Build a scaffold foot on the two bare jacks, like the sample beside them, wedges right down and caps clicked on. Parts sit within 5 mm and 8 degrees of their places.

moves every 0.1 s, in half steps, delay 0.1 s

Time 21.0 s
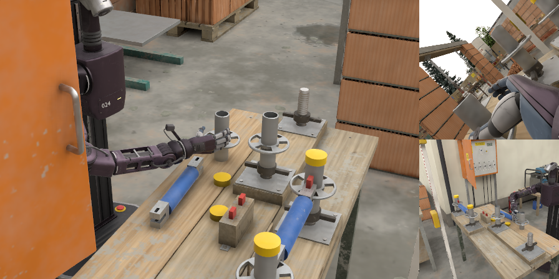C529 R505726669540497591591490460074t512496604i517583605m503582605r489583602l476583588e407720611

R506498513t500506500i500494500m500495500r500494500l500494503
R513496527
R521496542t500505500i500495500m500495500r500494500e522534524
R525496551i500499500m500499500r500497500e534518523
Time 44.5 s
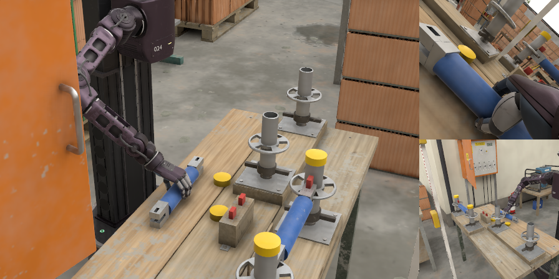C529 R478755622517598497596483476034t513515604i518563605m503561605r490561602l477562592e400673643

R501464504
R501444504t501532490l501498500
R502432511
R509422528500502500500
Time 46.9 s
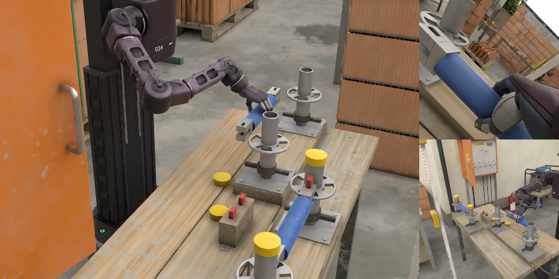C529 R544721689516599496594483471034t513515604i518563605m503561606r490561603l477562592e461689655

R503488505e506496501
Re500496498
hold
hold
hold
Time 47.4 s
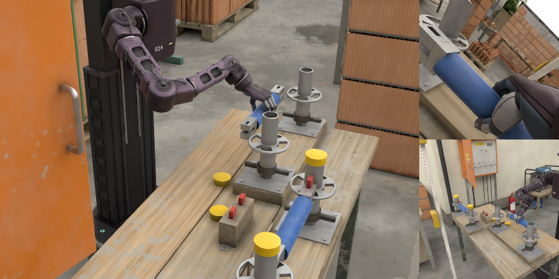C529 R546721690517598496594483471034t513515604i518563605m503561606r490561603l477562592e463688656

hold
R497492504
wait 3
Rt499532489r501494498l501498500
R502488500
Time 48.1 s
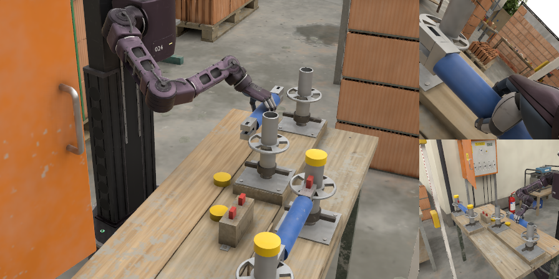C529 R546721690517598496594483471034t513515604i518563605m503561606r490561603l477562592e463689656

R506490499
R509490498500498500500
R508490499t500532490r500495499l501499500
R506488499
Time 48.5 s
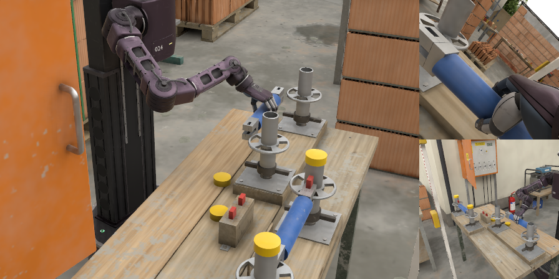C529 R547721689517599496594483472034t512515604i518562605m503561606r490561602l478563592e463689656

R506488501
R506490499
R506490499
R506492499
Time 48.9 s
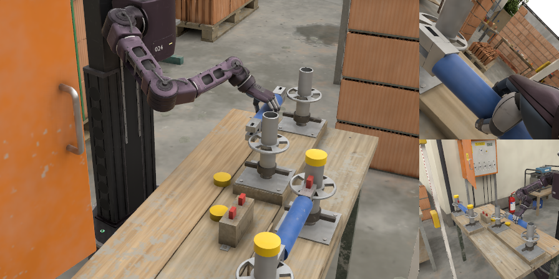C529 R549721688517599496594483472034t512515604i518562605m503561606r490561602l478563592e464688656

R506490499
R506492499
R508490499
R508490499t501532490r501494498l499499500
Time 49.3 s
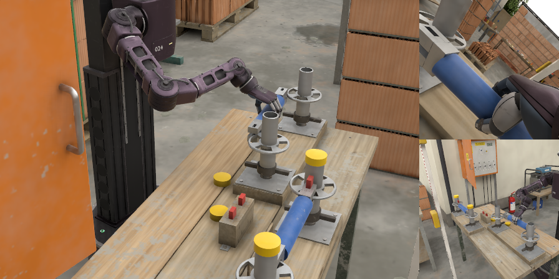C529 R550722687517599496594483472034t512515604i518562605m503561606r490561602l478563592e465688657

R508488499
hold
hold
hold
